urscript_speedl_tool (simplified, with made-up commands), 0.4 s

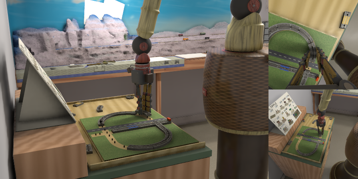R 30 413 1244, 1 100 0, 73 -1 68, 24. Base. Camera 468, -1 25 97, 100 3 0

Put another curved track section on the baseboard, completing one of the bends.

speedl(in_tool([0.002, 0.000, 0.023, -0.01, 0.02, -0.02]), a=5)
rq_move(226)
set_base([0.000, 0.000, 0.000])
